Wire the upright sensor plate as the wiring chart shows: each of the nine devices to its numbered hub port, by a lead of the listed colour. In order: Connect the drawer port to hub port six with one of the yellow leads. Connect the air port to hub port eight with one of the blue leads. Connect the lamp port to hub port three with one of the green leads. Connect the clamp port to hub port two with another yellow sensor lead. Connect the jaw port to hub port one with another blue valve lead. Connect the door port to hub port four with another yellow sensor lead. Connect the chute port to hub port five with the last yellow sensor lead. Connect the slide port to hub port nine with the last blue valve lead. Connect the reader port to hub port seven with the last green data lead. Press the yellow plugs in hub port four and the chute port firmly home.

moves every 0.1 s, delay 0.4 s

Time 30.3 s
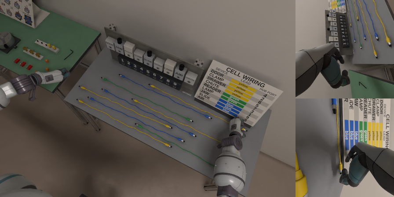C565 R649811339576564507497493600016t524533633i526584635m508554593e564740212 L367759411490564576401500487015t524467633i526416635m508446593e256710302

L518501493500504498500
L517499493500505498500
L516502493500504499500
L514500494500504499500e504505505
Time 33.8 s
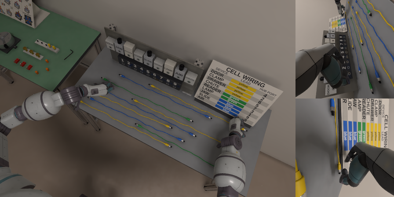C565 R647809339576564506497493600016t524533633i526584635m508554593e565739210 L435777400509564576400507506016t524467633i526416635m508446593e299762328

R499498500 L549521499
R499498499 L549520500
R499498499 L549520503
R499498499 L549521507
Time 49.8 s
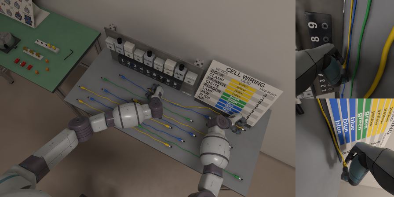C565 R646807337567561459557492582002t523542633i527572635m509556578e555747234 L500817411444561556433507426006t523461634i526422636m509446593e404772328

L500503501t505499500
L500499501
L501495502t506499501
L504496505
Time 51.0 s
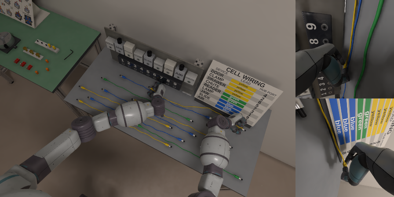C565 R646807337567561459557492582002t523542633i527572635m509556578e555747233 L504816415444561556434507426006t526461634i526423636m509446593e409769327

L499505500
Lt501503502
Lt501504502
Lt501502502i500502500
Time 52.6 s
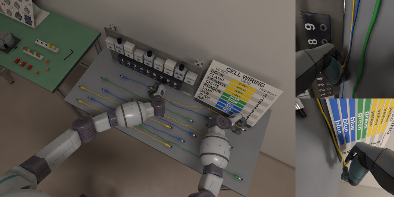C565 R646807337567561459557492582002t523542633i527572635m509556578e555747234 L504818414445561556433508426000t523456632i527427635m509446590e409770327

L501480487t501495498i500506497m500500496
L501482488t501493497i500508496m500500496e496496505
L501489493t501492497i501509496m500500497
Lt501490496i502510495m500499497
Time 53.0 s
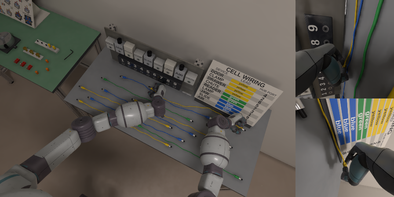C565 R646807337567561459557493582002t523542633i527572635m509556578e555747234 L504814412444561556433507426000t524456632i528427635m509446585e407770327

L500500500t502491496i502509496
Lt501494497i501506497m500498498
L501500501
L506504506
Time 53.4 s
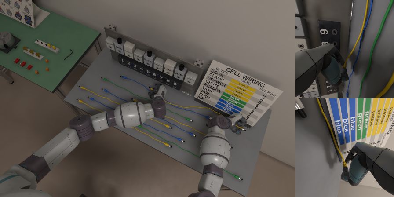C565 R646807337567561459557493582002t523542633i527572635m509556578e555748233 L504808407445561556433507426000t524457633i527427635m509446580e406769329

L511508512
L513514514i501507497
L512517512t501492496i502508496
L507518509t501489495i501508495
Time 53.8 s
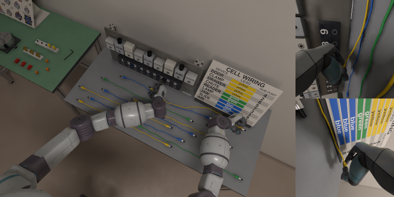C565 R646807337567561459557492582002t523542633i527572635m509556578e555748233 L504808408444561556433507426001t524457633i527427635m509444578e407769329

L503519509t502487494i502507494
L502513506t502486494i502510493
Lt502486494i503512493
Lt502489495i502509495
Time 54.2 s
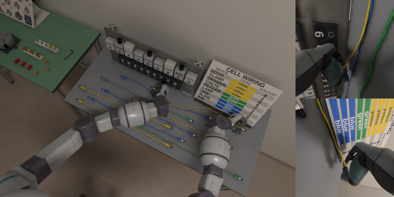C565 R646807336567561459557492582002t523542633i527572635m509556578e555748233 L509812411445561557433508426002t524460634i527431636m509444578e413768326

Lt501490496i501508496
L500500500t501493497i500506497
hold
L501501501
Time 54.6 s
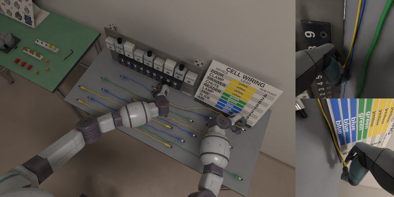C565 R646807337567561458557493582002t523542633i527572635m509556578e555748234 L510817414444561556433507426001t524457633i528428635m509444578e416767324

L501501501
hold
hold
hold
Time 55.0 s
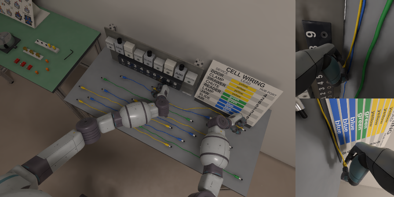C565 R646807337567561459557493582002t523542633i527572635m509556578e555748233 L510817414444561556433507426001t524457633i527428636m509444578e416767324

hold
Lt501495498i501503498m500501504
Lt501500499i500498499m500502509
Lt500503500i499495500m500499510
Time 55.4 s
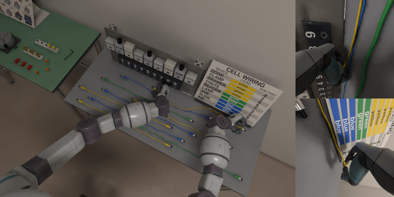C565 R646807337567561459557492582002t523542633i527572635m509556578e555748233 L510817414444561556433507426001t524457633i527428636m509444578e416767324

Lt500504500i499495500m500501510
Li499496500m500500507
Li500499500m500501505
Lt501502501m500499504
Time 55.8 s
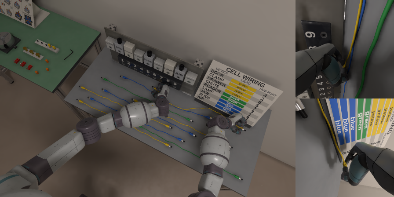C565 R646807337567561459557493582002t523542633i527572635m509556578e555748233 L510817414444561556433507426001t524457633i527427635m509445582e416767324

L500499499500500500500
L498494494500501500500m499498503
L495488489500502500500
L491484483500502500500m500499500
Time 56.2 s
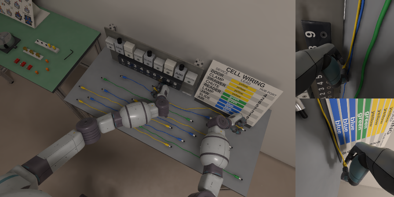C565 R646807337567561459557492582002t523542633i527572635m509556578e555748233 L510817414444561556433507426005t524460633i526422635m509447592e416768324

L489483480499502500500t500499500m500500499e475506510
L490484482499502500500m500500498
L493487487500502501500
L497494492
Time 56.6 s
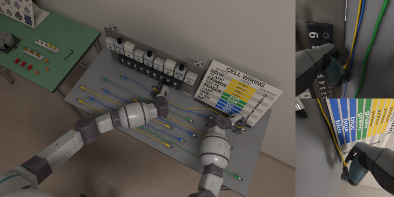C565 R646807337567561458557493582002t523542633i527572635m509556578e555748233 L508814410446561558432508428008t525462634i527423635m508445595e409770326

hold
hold
hold
hold
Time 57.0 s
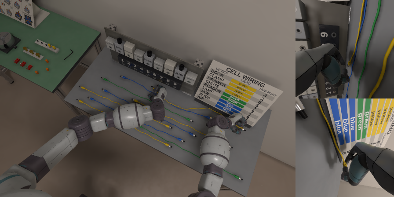C565 R646807337567561459557492582002t523542633i527572635m509556578e555748233 L505808404448562559429508430007t525461634i527423635m508445593e403772329

hold
L499499500
hold
hold
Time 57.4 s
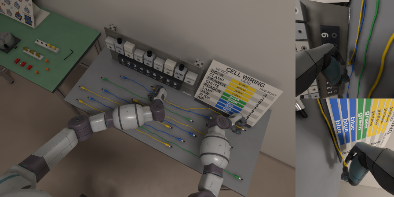C565 R646807337567561459557493582002t523542633i527572635m509556578e555748233 L505808403448561559429507430007t525461634i527423635m508445593e403772329

hold
L501499500499506499500t500502500i500498500
L502499500499512499500t499505500i499495500
L502500502499514499500t500506500i499494500
L503500502498514499500
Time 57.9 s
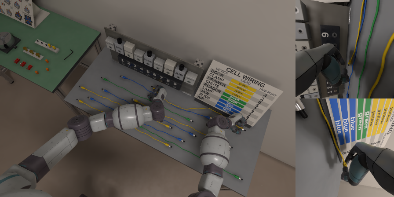C565 R646807337567561459557493582002t523542633i527572635m509556578e555748233 L505808403448561559429507430007t525461634i527423635m508445593e403772329

L505499502498514499500t500502500
L506499503498512499500
L508499504499507499500
L510499504
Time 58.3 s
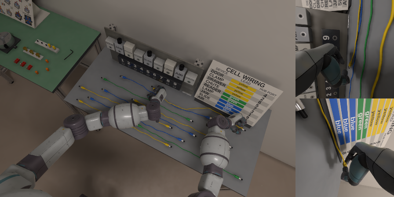C565 R646807337567561459557492582002t523542633i527572635m509556578e555748233 L506807404460563567418507444015t524467634i526417635m508445593e394773332

L508499502
hold
hold
hold
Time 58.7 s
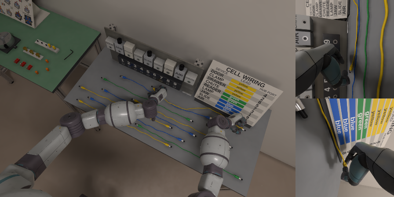C565 R646807337567561459557492582002t523542633i527572635m509556578e555748233 L510807406468564570412507453016t524467634i526416635m508445593e392772333

hold
L497510510501498500500t500498500i500502500e501498501
L494519519502496501500t500495500i501505500
L494519519
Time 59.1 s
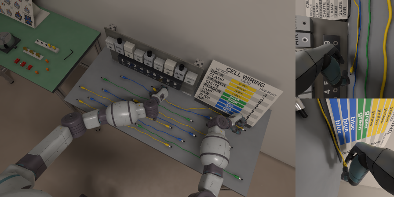C565 R646807337567561459557493582002t523542633i527572635m509556578e555748233 L511807406468564570412507453016t524467634i526416635m508445593e393772333

L496511513501498501500i500504500
L496506510501498500500
L497506509501498500500t500499500
L498506506t500502499i500502499
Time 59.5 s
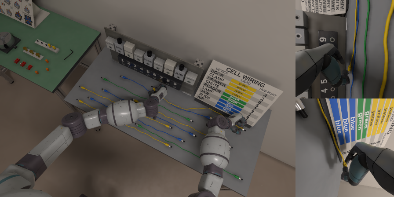C565 R646807337567561459557493582002t523542633i527572635m509556578e555748233 L509812411465563570414507450011t524464634i526419636m508445593e394771333

L499506502t500498498i501506498m500500498
L496504498t500499500i500501500m501500500
L492502496t500498499i500502499
L490500495t500500501i500497501m500500501
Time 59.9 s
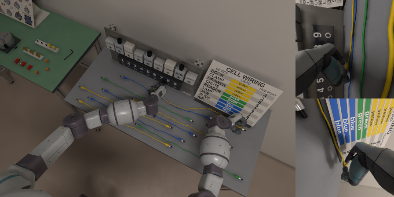C565 R646807337567561459557492582002t523542633i527572635m509556578e555748233 L507815415463562569415507448008t524462633i526422635m508445593e396771332

L490500494
L491500494
L492501495
L495501497
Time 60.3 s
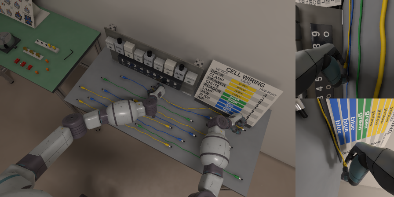C565 R646807337567561459557493582002t523542633i527572635m509556578e555748233 L505816414463562569415507448005t524461632i527425634m509445592e394773332

L499502499
L501505501
L502508502
hold
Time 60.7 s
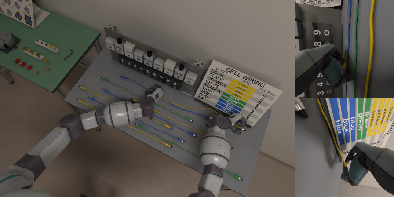C565 R646807337567561459557493582002t523542633i527572635m509556578e555748233 L502816412463562570415507448006t524461633i527423635m508445593e389775333

L501506501
Lt503499501
hold
L500504501t505498501
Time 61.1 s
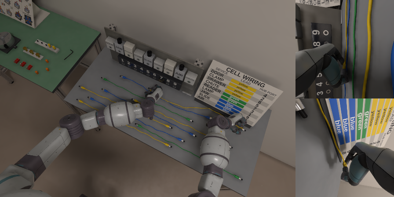C565 R646807337567561459557492582002t523542633i527572635m509556578e555748233 L502817412463562569415507448007t522462633i527423635m508445593e390775332

L500500502
L501497502t506498501
L505497504
L509499506
L511500508e513492500
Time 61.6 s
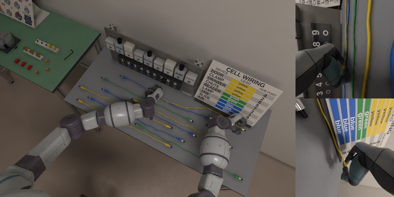C565 R646807337567561459557492582002t523542633i527572635m509556578e555748233 L502817412463562569415507448007t522462633i527423635m508445593e390775332

L510501508t501499500
hold
L502503501t500499500
L499506499t500499500
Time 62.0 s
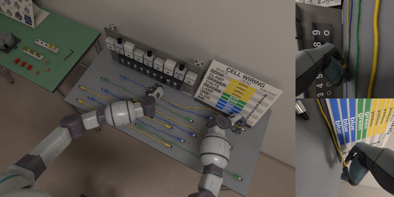C565 R646807337567561459557492582002t523542633i527572635m509556578e555748233 L504816413463562569415507448006t526460634i527423635m508445593e392774332

L498508498
L498508499t501500500
Lt502502501
Lt503503501
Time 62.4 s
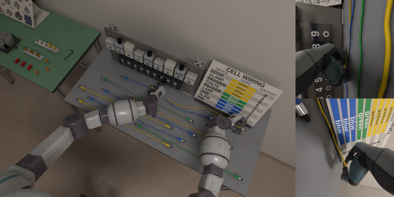C565 R646807337567561459557493582002t523542633i527572635m509556578e555748233 L507816415462562569415507448006t526460634i527423635m508445593e395772332

Lt503504502
Lt503501502i500502500
Lt502497502i500505500
hold
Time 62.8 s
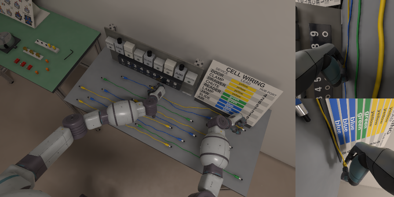C565 R646807337567561459557492582002t523542633i527572635m509556578e555748233 L506817415463562569415507448003t522458632i527423635m508445593e395773332

Lt502501501i500502500
Lt503497499i501505498m500500499
Lt504491496i502510495m500501496
L499503501t504487495i502513493
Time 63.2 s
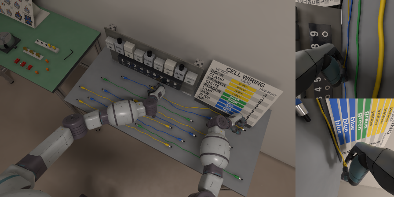C565 R646807337567561459557492582002t523542633i527572635m509556578e555748233 L506818415463562569415507448002t522457632i527425636m508445593e395773332

L500498499i502512494m500500496
L501492497m500500496
L502486494t504486494i503513494m500500496
L502481492m500500496
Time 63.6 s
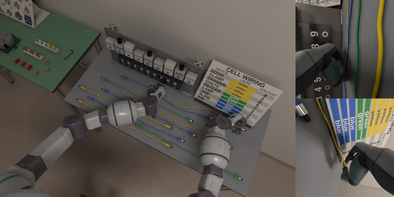C565 R646807337567561459557492582002t523542633i527572635m509556578e555748233 L506818415463562569415507448000t522457632i527427635m508446590e395773332

L502480491t502489495i501509496m500500496
L502482492t502494497i500505498m500500496
L502489496i500505497m500500496
Lm500499497
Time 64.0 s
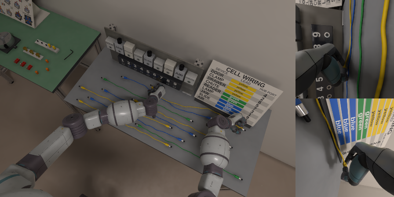C565 R646807337567561459557493582002t523542633i527572635m509556578e555748234 L507814413463562569415507448000t523457634i528428635m508446585e394772333

L500500500
hold
L499500499
L493502496e492501503
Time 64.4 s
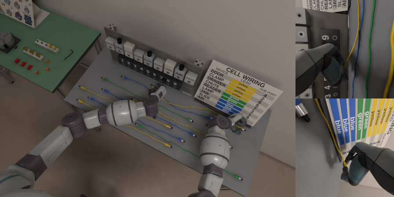C565 R646807337567561459557492582002t523542633i527572635m509556578e555748233 L507807410463562570415507448000t524457634i528428635m509446581e394771333

L486505492e484504503
L480507489e478508502
L479509488
L483513490t501493496i501506497m500499500
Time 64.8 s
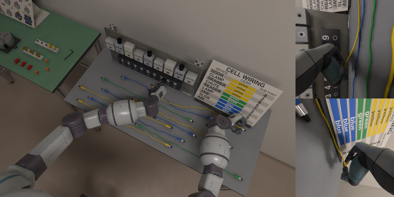C565 R646807337567561459557492582002t523542633i527572635m509556578e555748233 L507807410463562569415507448000t524457634i528428635m509445579e393771334

L489515493t501491496i501508497
L495515497t500493497i500506498m500499499
L499513499
L500508499
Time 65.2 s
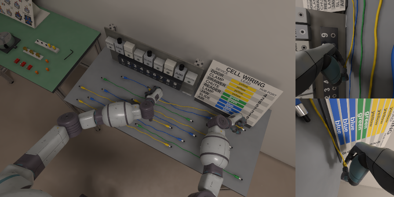C565 R646807337567561459557493582002t523542633i527572635m509556578e555748234 L500810406463562570415507448000t524457634i528428635m509445579e386774334

hold
hold
hold
Lt501495498i501504498
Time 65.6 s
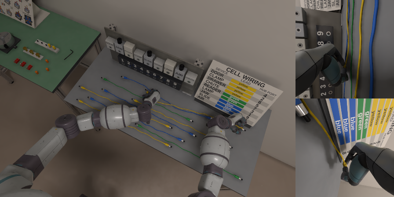C565 R646807337567561459557493582002t523542633i527572635m509556578e555748233 L497816404463562569415507448000t523457634i527428635m508444578e383778332

Lt500498499i500502499
Lt500501500i500499500
hold
Lt500502500i500499500
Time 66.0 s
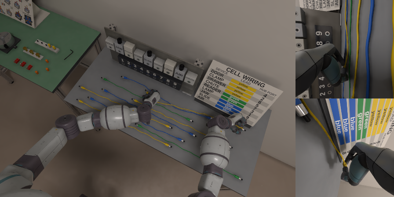C565 R646807337567561459557492582002t523542633i527572635m509556578e555748233 L497817404463562569415507448000t523457634i527428636m508444578e383778332

Li500498500m500500501
Lt501504500i500495500m500501506
Lt501503500i499496500m500501507
Lt501502500m500500507
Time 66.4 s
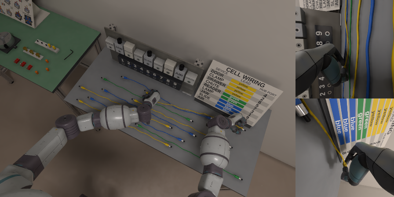C565 R646807337567561459557493582002t523542633i527572635m509556578e555748233 L497816404463562569415507448002t523458634i527427636m508444578e383778332

Lm500500507
Lm500500507
L500495501m500501505
L500490501m500500502
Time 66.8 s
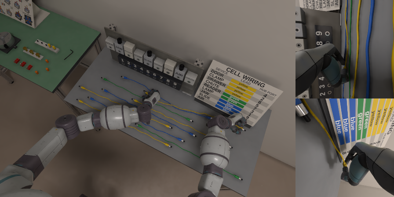C565 R646807337567561459557493582002t523542633i527572635m509556578e555748233 L497817404463562569415507448006t524461634i526423636m508445584e383778332

L500484501m500500502
L499483500500499500500m500500501
L499484501e501492506
L500489501
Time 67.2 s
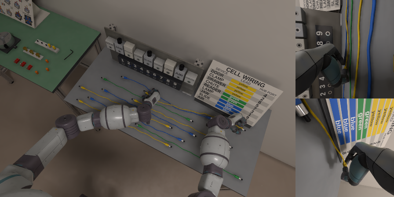C565 R646807337567561459557493582002t523542633i527572635m509556578e555748233 L497814404463562569415507448007t524461634i526423636m509445592e383777333

L500494501
L500498500
hold
hold
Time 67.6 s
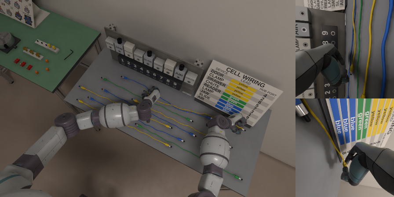C565 R646807337567561459557493582002t523542633i527572635m509556578e555748233 L497809405462561569415507447007t524461634i526423636m509445593e383775334

L498509503499492501500
L496517506498484502500
L497519506498482503500
L497514506499484503500
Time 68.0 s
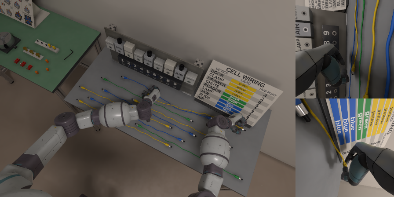C565 R646807337567561459557493582002t523542633i527572635m509556578e555748233 L497808405462562569415507447007t524461634i526423636m509445593e383774335

L498511503500490502500
L498509501
L499509500
L500508500
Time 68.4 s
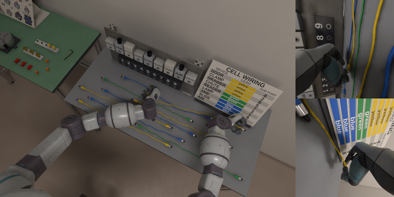C565 R646807337567561459557493582002t523542633i527572635m509556578e555748233 L495814407447562558428503431007t524461634i526423636m509445593e391775332

hold
hold
L500504500499500500500
Lt501499500
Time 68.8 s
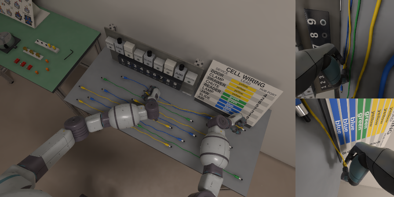C565 R646807337567561459557492582002t523542633i527572635m509556578e555748233 L494818407443561555432503427007t524461634i526423636m509445593e397775329

Lt500498500i500502500
Lt501495500i501505500
hold
Lt500496500i501506500
